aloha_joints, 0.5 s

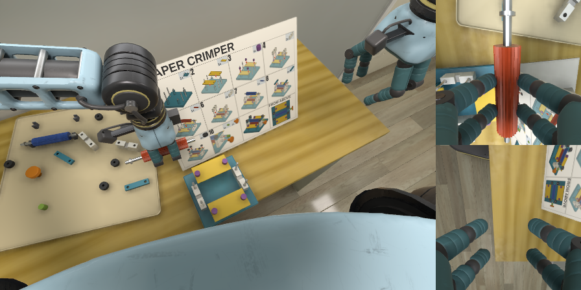R joints 101 91 -76 130 106 -109 28, 323 -342 305, 0 0 -100, 97 24 0, 40, tips 19 -28 131, 19 28 131, -19 28 131, -19 -28 132. L joints 102 31 -103 125 -89 80 102, 346 56 174, 6 2 -100, 99 15 6, 19, tips 19 16 131, 19 -19 131, -19 -19 131, -19 16 131. Torso joints 761. Base. Head -13 63. Camera 115 -15 601, 44 -10 -89, -22 -98 0
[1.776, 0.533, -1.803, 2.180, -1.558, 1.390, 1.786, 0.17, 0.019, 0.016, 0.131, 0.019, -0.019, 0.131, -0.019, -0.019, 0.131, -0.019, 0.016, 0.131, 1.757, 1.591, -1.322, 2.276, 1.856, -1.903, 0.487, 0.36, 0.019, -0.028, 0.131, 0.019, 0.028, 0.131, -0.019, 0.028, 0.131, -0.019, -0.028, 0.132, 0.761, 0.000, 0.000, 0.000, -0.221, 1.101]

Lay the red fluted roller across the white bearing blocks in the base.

[1.719, 0.096, -1.780, 2.054, -1.542, 1.343, 2.142, 0.03, 0.019, 0.002, 0.125, 0.019, 0.001, 0.123, -0.019, 0.000, 0.123, -0.019, -0.003, 0.123, 1.755, 1.591, -1.323, 2.277, 1.855, -1.900, 0.488, 0.35, 0.019, -0.028, 0.131, 0.019, 0.028, 0.131, -0.019, 0.028, 0.131, -0.019, -0.028, 0.132, 0.762, 0.000, 0.000, 0.000, -0.220, 1.101]
